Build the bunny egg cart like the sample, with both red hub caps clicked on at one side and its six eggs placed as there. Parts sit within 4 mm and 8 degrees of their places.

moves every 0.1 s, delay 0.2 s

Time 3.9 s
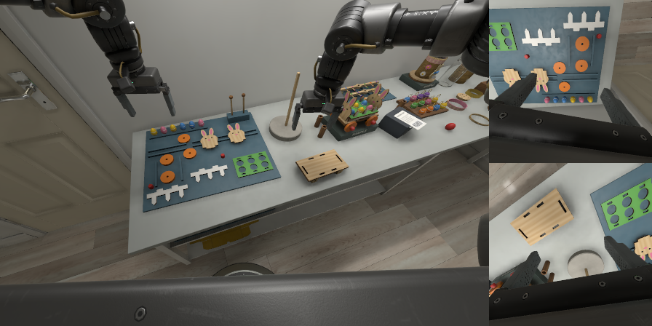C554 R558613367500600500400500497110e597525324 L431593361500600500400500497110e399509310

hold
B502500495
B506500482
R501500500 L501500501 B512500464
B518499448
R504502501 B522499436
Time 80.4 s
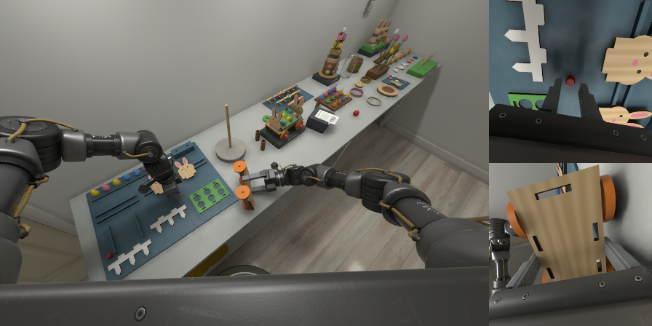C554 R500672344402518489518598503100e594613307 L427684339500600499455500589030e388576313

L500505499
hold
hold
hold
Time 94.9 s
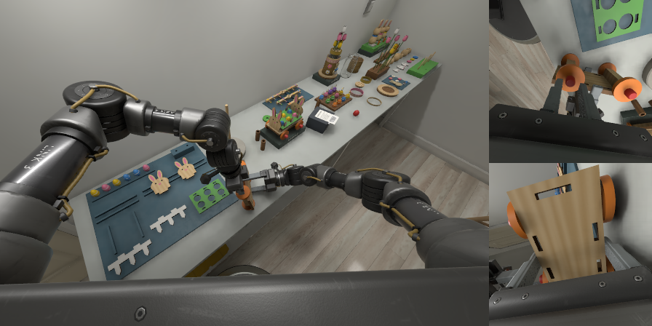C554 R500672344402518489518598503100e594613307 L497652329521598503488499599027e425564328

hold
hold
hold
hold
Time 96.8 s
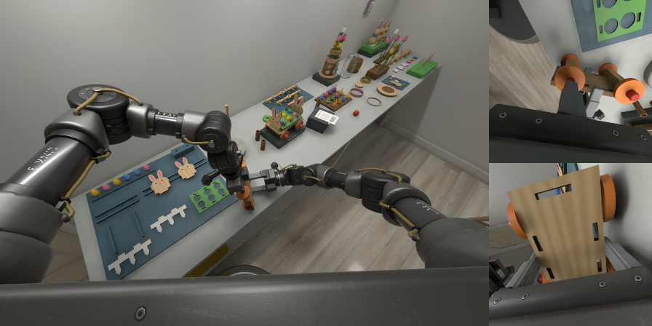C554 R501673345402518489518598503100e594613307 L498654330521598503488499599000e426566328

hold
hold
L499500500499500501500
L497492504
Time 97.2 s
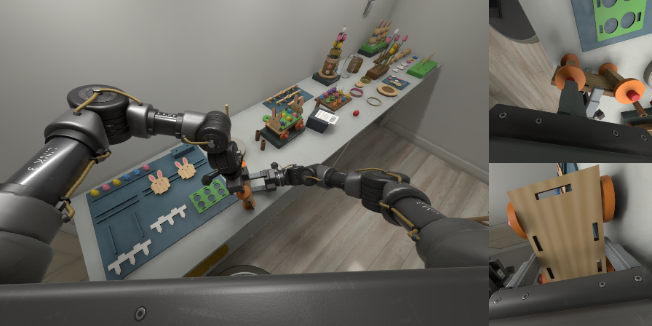C554 R501672345402518489518598503100e594613307 L498654330521598504488499599000e426566328

L495484510
L494484524
L494492535
L495498541
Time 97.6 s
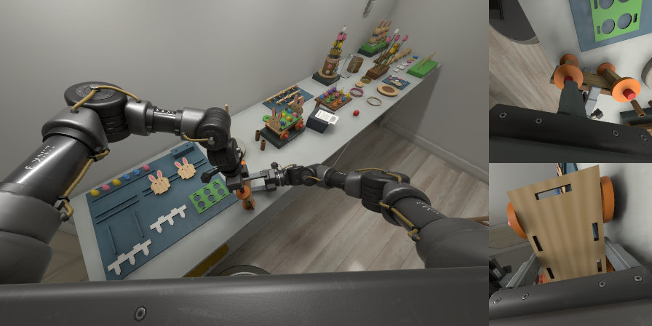C554 R500672345402518489518598503100e594613307 L497650332520598503488500599000e425563328

L495500543
L495500543
L495501541e510496501
L498505531e511497500
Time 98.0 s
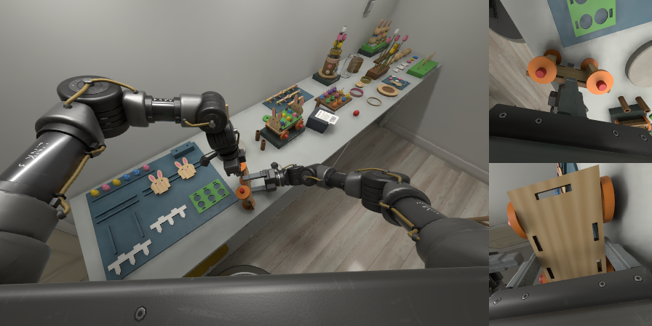C554 R501673345402518489518598503100e594613307 L495649348520598502488500599000e426562328

L500511520
L502510508
hold
L500500500
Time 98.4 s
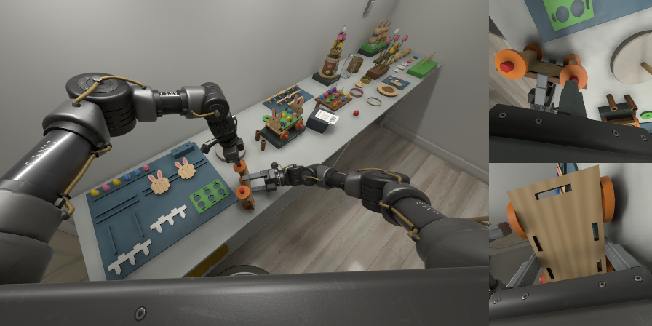C554 R501673345402518489518598503100e594613307 L494652359520598502488500599000e430562329

hold
hold
hold
hold
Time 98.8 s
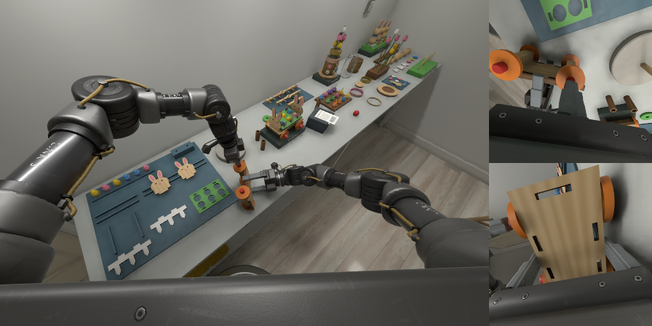C554 R501673345402518489518598503100e594613307 L494653359520598503488500599000e430562329

L501502499
L501505499
L502506500
L501506500
L501508500
L501510500
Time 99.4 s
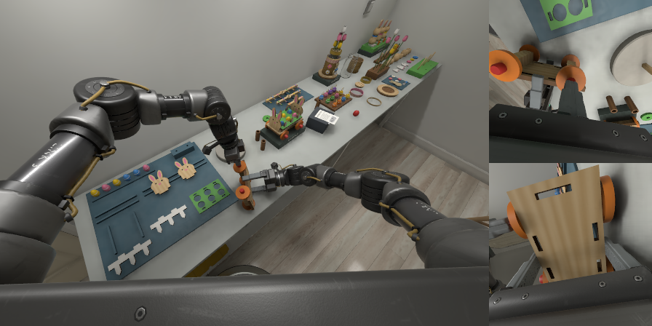C554 R501673345402518489518598503100e594613307 L494654359521598503488500599000e431563329

L501512500
L501514500
R500500500 L502516500
R500501501500500500500 L499501500
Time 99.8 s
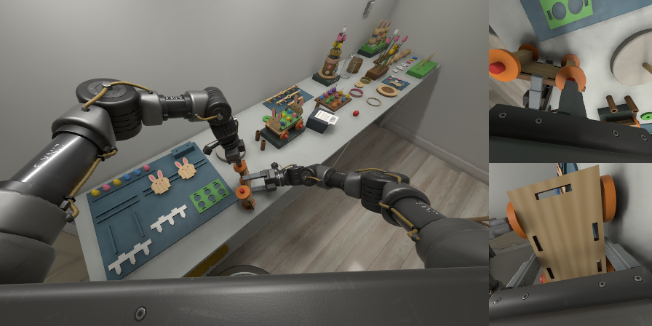C554 R501673345402518489518598502100e594613307 L495654360521598503488499599000e432564329

hold
hold
hold
hold
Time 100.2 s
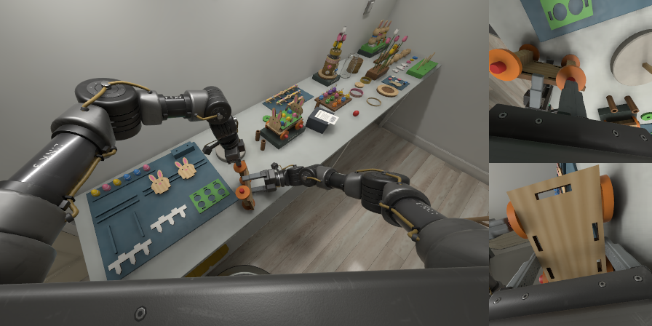C554 R501673345402518489518598502100e594613306 L495654359521598503488500599000e431563328

hold
hold
L500502500500500500500
hold
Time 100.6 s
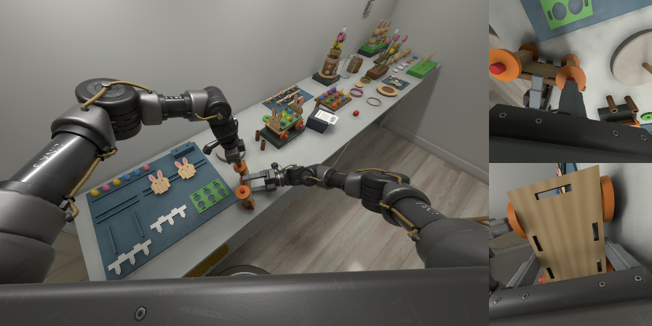C554 R501673345402518489518598502100e594613307 L495654359521598503488500599000e431564329

L498500499
L492489498
L484478498
L467478498
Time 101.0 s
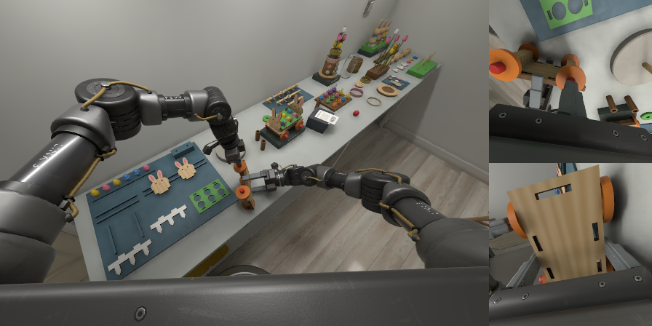C554 R501673345402518489518598502100e594613307 L494654359521598503488500599000e430563329

L451488498
L441498498e449494491
R499498500500500499500 L443500498e452495489
R500488501501500492500 L454500498e462495490
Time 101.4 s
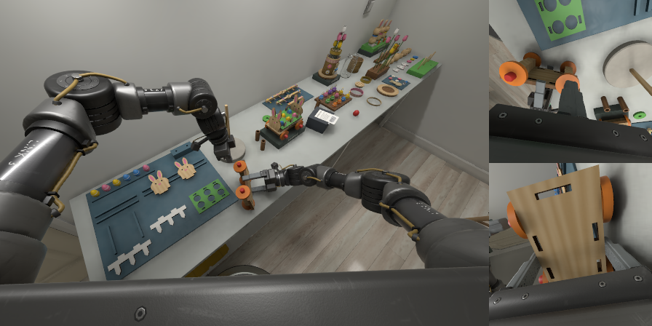C554 R501673345402518489518598502100e594613307 L480647359521598503488499599000e414559327

R501478501502500484500 L466500498
R502477500503500472500 L482499499
R503484498504499464500 L493499499
R504491499504499459500
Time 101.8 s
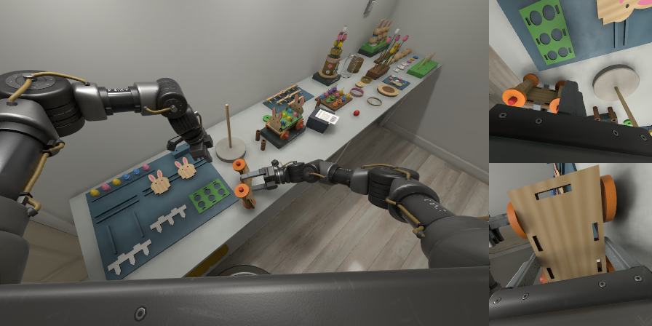C554 R501667345406532490532595504100e602603311 L464647358521598503488499599000e402557323

R505496501505499457500
R506503501504500457500
R507508502504501457500
R507512505502506459500e426468525
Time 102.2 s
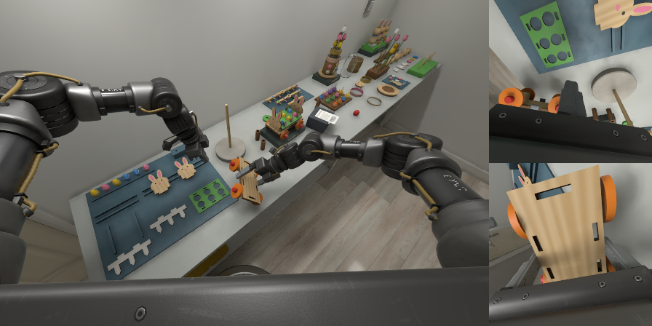C554 R502665345436576493576564509100e594583324 L463647358521598503488500599000e402557323

R507514510501514463500e421478517
R506513517499526472500
R506512522498535482500
R505509525498541491500 L501500500
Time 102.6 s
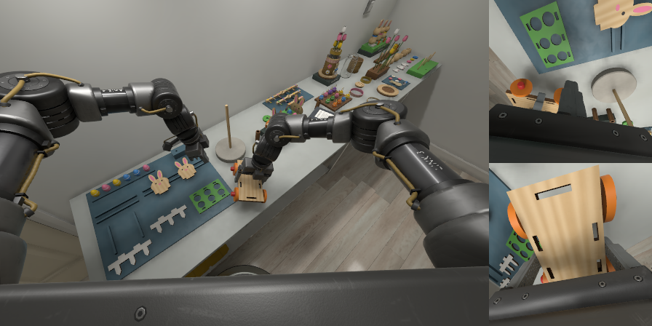C554 R505670348482598499598518499100e568575331 L463648358521598503488500599000e402557323

R505509525499542496500
R504508525499542498500
R503509523499539498500
R502514518499530498500
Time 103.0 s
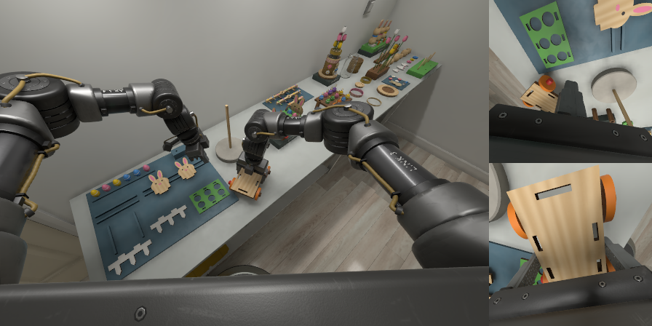C554 R507674357495600502585506448100e558580330 L463648358521598503488500599000e402557323

R502521511500520498500
R501521505
R501516502501503500500
R500507500
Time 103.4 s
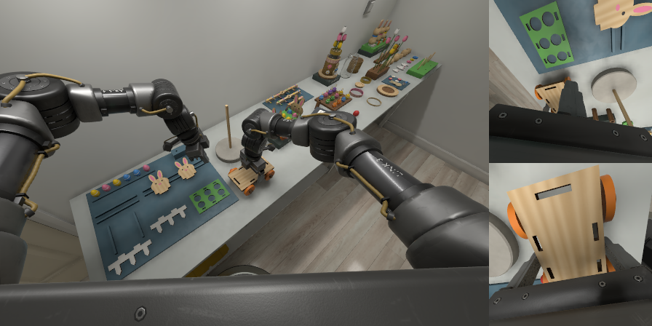C554 R508680364499600502560503420100e551585327 L463648358521598503488500599000e402557323

hold
hold
R500500500
hold
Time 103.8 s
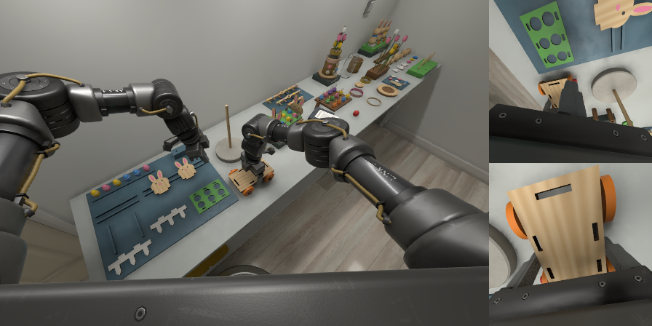C554 R508683364498600503559504420100e550586327 L463648358521598503488500599000e402557323

hold
hold
hold
R500501500500500500511
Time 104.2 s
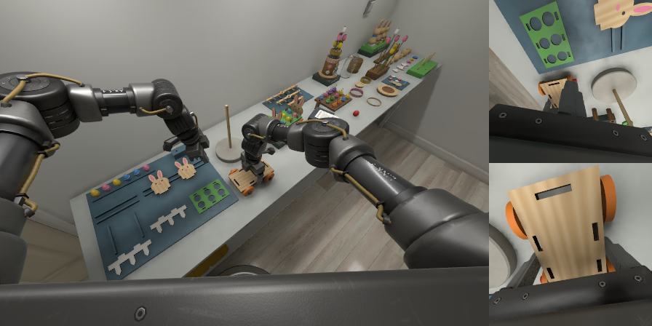C554 R508683364498600503560503420100e550586327 L463648358521598503488500599000e402557323

hold
hold
hold
hold
hold
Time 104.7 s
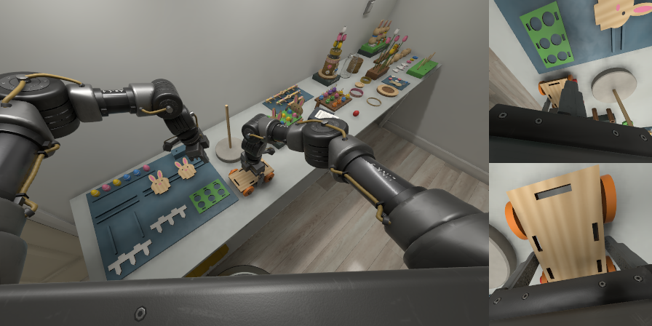C554 R508684364498600503560503420110e550586326 L463648358521598503488500599000e402557323

R500491499 L494493499
R500475499 L483483499
R500463500 L475475499
R499461500 L474474499
R499471500 L481481499
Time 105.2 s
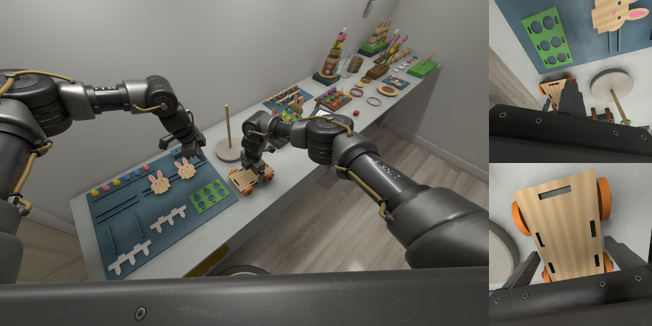C554 R508676364498600503560504420110e553582328 L458643358521598503488499599000e397554321

R500485500 L491490500
hold
hold
hold
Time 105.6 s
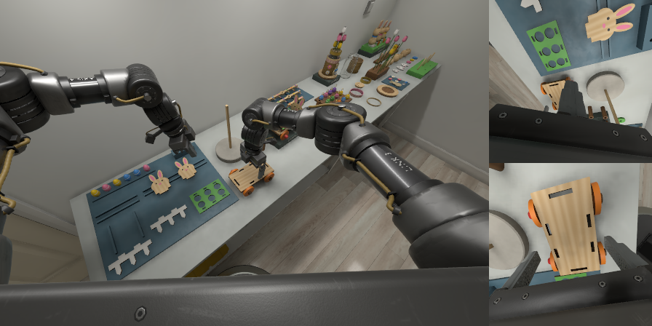C554 R508668364498600503560504420110e556578330 L453638357521598503488500599000e393551319

hold
hold
hold
R500501500
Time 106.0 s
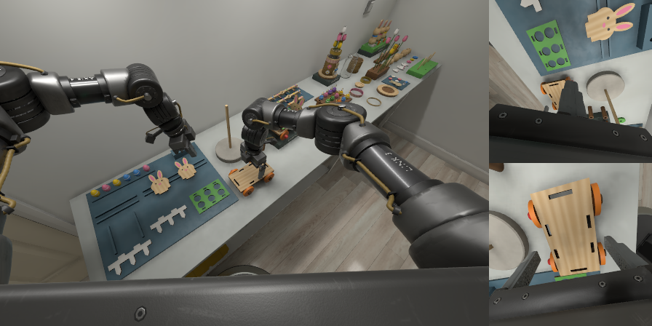C554 R508669364498600503560503420110e556578330 L453638358521598503488500599000e393551320

hold
hold
hold
hold
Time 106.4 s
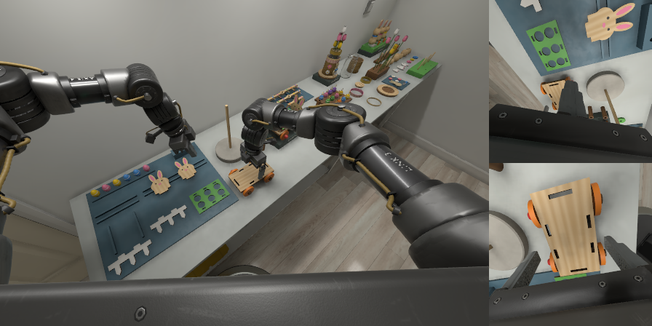C554 R508669364498600503560503420110e556578330 L453638358521598503488500599000e393551319

B500500505
B500500514
B500500526
R498499499 L498500499 B500500536
R497499499 L497500499 B500500546
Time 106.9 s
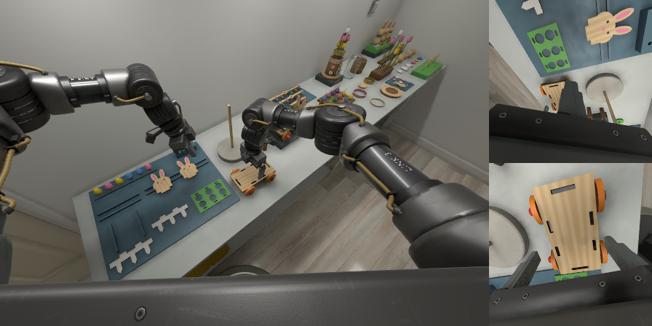C554 R508669364498600503560504420110e555578330 L453638357520598503488500599000e393551319

B500500555
B500500563
R499500500 L499500499 B500500569
B500500575
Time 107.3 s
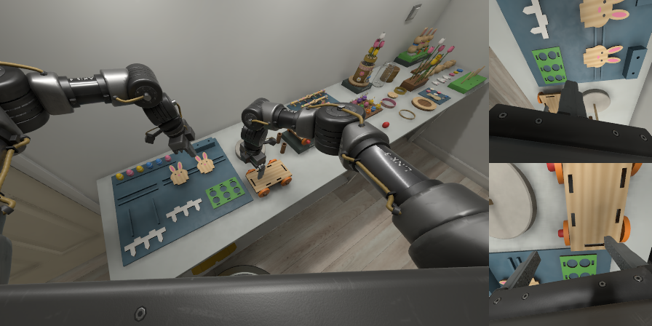C554 R508669364498600503560503420110e555578330 L453638357521598503488500599000e393551319

B500500580
B499500584
L499499499500499500500 B499500586
L500499499 B499500586
